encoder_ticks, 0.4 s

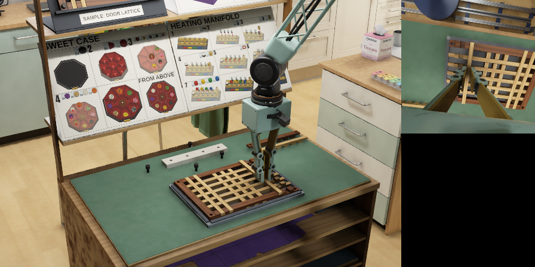R joints -37 35 113 0 31 37, 587 417 62, 0 0 -100, 0 100 0, 11. Torso joints 87. Base. Camera -620 1306 950, 78 -43 -45, -49 -87 0
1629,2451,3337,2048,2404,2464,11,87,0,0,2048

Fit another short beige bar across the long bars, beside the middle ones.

1629,2452,3337,2048,2403,2464,22,87,0,0,2048
